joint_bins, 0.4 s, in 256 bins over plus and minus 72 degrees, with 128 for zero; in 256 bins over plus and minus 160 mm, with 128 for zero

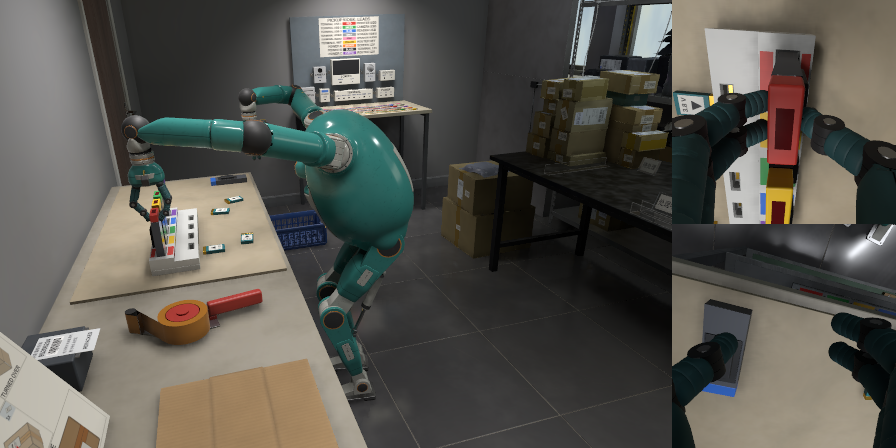R joints 100 102 -55 131 -68 93 118, 367 -300 141, 1 0 -100, -48 88 0, 66, tips 0 -42 145, 12 41 146, -12 40 146. L joints 128 81 -98 63 -71 96 19, 572 456 171, -3 2 -100, 98 20 -2, 15, tips 0 17 145, 12 -15 147, -12 -16 146. Torso joints 398. Base. Camera 160 1725 637, -6 -92 -38, -100 8 -3

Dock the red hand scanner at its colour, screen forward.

124 116 125 104 117 131 129 134 128 128 128 128 128 128 128 128 128 131 126 129 123 127 133 126 50 128 139 131 128 118 130 128 118 130 128 128 128 128
